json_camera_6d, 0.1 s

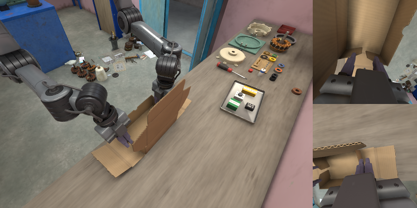R -103 132 548, 32 69 65, -63 66 -40, 7. L 29 -2 714, -4 62 78, -77 -51 37, 53. Base. Camera 1409, 2 -64 -77
{"right": {"position": [-0.103, 0.132, 0.548], "rotation": [0.709, 0.279, -0.647, -0.630, 0.663, -0.405], "gripper": 0.007}, "left": {"position": [0.029, -0.002, 0.714], "rotation": [-0.631, 0.589, -0.505, -0.775, -0.514, 0.369], "gripper": 0.053}, "base": [0.000, 0.000, 0.000]}

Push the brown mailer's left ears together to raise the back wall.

{"right": {"position": [-0.142, 0.168, 0.521], "rotation": [0.689, 0.298, -0.661, -0.622, 0.710, -0.330], "gripper": 0.000}, "left": {"position": [0.026, 0.002, 0.726], "rotation": [-0.630, 0.590, -0.504, -0.775, -0.521, 0.358], "gripper": 0.054}, "base": [0.000, 0.000, 0.000]}
